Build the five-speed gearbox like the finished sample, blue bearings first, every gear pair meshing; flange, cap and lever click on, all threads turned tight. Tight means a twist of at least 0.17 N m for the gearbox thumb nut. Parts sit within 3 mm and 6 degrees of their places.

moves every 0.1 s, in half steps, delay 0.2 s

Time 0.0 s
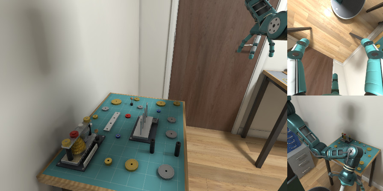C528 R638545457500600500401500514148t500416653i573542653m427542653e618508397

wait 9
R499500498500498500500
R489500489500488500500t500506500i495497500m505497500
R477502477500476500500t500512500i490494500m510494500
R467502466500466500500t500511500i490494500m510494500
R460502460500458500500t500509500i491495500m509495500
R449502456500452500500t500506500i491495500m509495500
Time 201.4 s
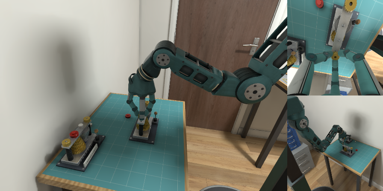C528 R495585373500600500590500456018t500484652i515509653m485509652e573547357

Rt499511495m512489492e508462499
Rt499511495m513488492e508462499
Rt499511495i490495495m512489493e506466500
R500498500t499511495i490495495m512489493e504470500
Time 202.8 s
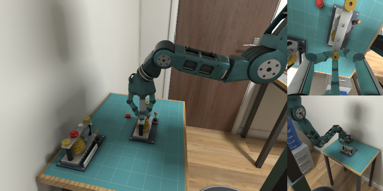C528 R495585373500600500590500456018t500484652i516509652m485509652e576531357

R499500503t499511495i490495495m512488492
R497504503t499511495i490495495m513488492
R498506501498500501500t499511495i489495495m513488492
R500508500t499511495i489495495m513488492
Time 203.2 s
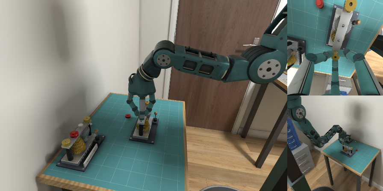C528 R495585373500600500590500456018t500484652i516509653m484509652e576531357

R502510499t499511495i489495495m513488492
R500512500t499511495i489495495m513488492
R500512500t499511495i489495495m513488492
R500508500t499511495i489495495m513488492
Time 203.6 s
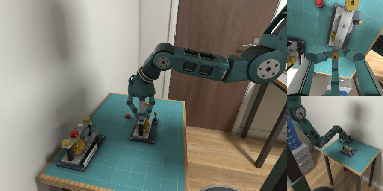C528 R495587373500600499590500456018t500484652i515509653m484509652e576531357

R500504500t499511495i489495495m513488492
Rt499511495i489495495m513488492
Rt499512495i489495495m513487492
Rt499512495i489495495m514487492
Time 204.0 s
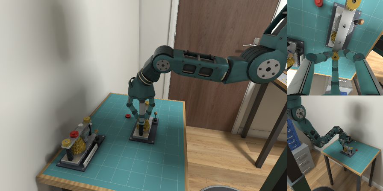C528 R495589373500600500590500456018t500484652i515509653m484509652e576531357

Rt499511495i489495495m514487492
R500500500501500502500t499511495i489495495m513487492
R502500499502506510500t499511495i489495495m513487492
R504500498502518516500t499511495i489495495m513487492
R504500498498548512500t499512494i488495494m513487491
R501500497495580504500t499512494i489495495m513487491
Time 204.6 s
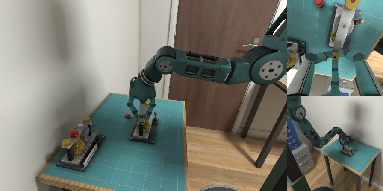C528 R495589373497600500589503454018t500484653i516509653m485509653e578531357

R501502497492598501500t499512494i489495495m514487491
R499500498492606501500t499512494i489495495m513487491
R499500498492606501500t499512494i489495495m513487491
R499500498492606501500t499512494i489495495m513487491
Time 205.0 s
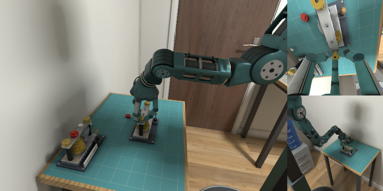C528 R495589373491600501547505412018t500484653i515509652m485509653e576531354

R499500498492606501500t499512494i489495495m513487491
R497500499491606499500t499512494i490495495m513487491
R497500499489606500500t499512494i490495495m513487491
R497500499489606500500t499512494i489495495m513487491
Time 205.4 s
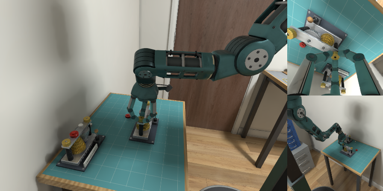C528 R495589373491600502472499404018t500484652i515509652m485509653e563524354

R497498499489606500500t499512494i489495495m513487491
R497498499490606502500t499512495i489495496m513487492
R497500499490606502500t499512495i489495496m513487492
R497498499490606502500t499512494i489495495m513487491
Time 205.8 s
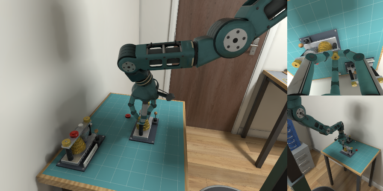C528 R495589373491600502413493451018t500484652i516509652m485509653e549514357

R498498501488606503500t499512495i489495495m514487491
R496500502487606501500t499512495i489495495m514486491
R496500502487606501500t499511495i489495495m513487491
R498500501488606503500t499512495i489495495m513487491
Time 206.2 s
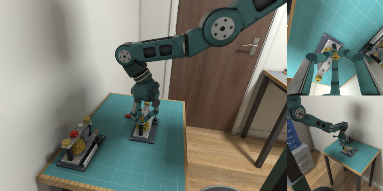C528 R495589372491600502404491527018t500484652i516509653m485509653e544508364

R498500501491606504500t499512494i489495494m513487491
R499500503491606504500t499512494i489495494m513487491
R499500503489606505500t499512494i489495494m513487491
R499500503489608505500t499512495i489495495m513487492
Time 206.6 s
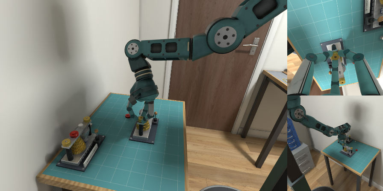C528 R495589372492600503450494586018t500484652i516509653m485509652e551514368

R499500503488608503500t499512495i489495495m512487492
R499498503491606504500t499512495i489495495m512487492
R501500502491606504500t499512494m512487492
R501500502491606504500t499513494m512487492
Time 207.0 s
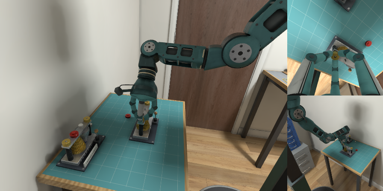C528 R495589373492600502525500597018t500484653i516509653m485508652e564524368

R501500502491606504500t499513494m512487492
R501500502491606504500t499513494m512487492
R501500502493602503500t499513494m512487492
R500498500493598503500t499513494m512487492
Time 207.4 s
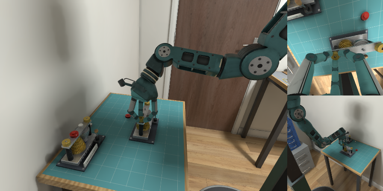C528 R495589373492600501586506551018t500484653i516509653m485508652e576530363

R500498500495568504500t499513494m512487492
R500498500499530503500t499513494m512487492
Rt499513494m512487492
Rt499513494m512487492
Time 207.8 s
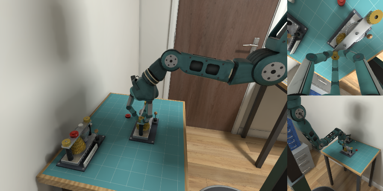C528 R495589373491600501600509496018t500484653i516509653m485509652e582533358

Rt499511494i491495495m512490493
R500496500501496502500t500505498i496498498m505494497
R500492500501488502500t500499500i501500500m500500501
R502492499502462499500t500499500m499500500
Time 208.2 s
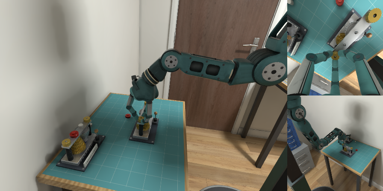C528 R495589373492600502600508495018t500484653i516509653m485509652e582533358

R502494499506428498500t500498500i501501500m499501500
R501498502508406499500t500498500i502501500m498501499
R501500502508396499500t500497500i503502500m497502500
R498500501510392498500t500496500m497502500
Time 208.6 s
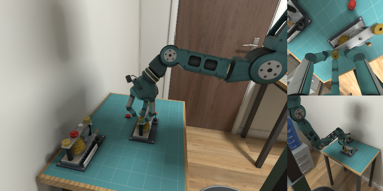C528 R495588372492600501595507531022t500481653i517510653m484509653e581532360

R498500501510392498500t500497499
R498500501508392499500
R498500501508392499500
R500500500508392499500
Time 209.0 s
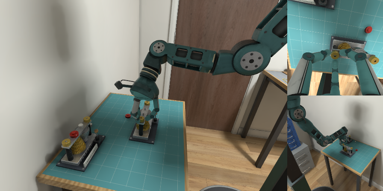C528 R495588373491600502544502590029t500477653i520511653m481511653e572528365

R500500500510392498500i500500499
R500500500509394496500
R497498499509392496500
R497498499510392498500
